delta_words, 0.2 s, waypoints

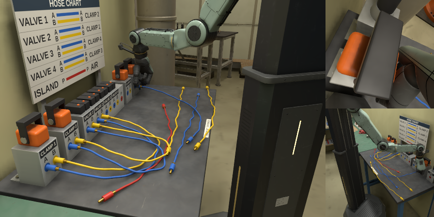R -131 417 1263, -24 90 -37, 45 44 78, 0, tips 16 47 127, 24 72 130, 8 54 76, -14 52 68. Base. Camera 462, 0 39 92, 100 0 0

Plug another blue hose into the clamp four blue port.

R left 14 up 2 away 3 cw 1t509519488i504479487m500499501r500499500 B500500500
